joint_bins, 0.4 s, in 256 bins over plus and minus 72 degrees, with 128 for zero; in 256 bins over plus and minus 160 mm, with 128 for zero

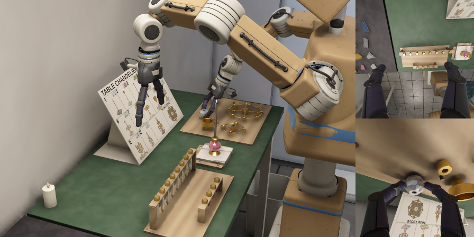R joints 84 46 -122 75 -26 3 3, 517 -357 24, 39 23 -89, -50 86 0, 41, tips 0 -29 146, 0 28 146. L joints 133 16 -136 73 -74 48 -133, 461 276 334, 0 0 -100, 0 -100 0, 126, tips 0 75 146, 0 -74 147. Torso joints 599. Base. Camera -74 1383 934, 34 -82 -45, -93 -38 0

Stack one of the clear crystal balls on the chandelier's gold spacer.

129 129 128 129 127 128 128 44 128 146 121 128 101 116 128 128 128 128 128 128 128 255 128 128 128 128 128 128 128 128 128 128
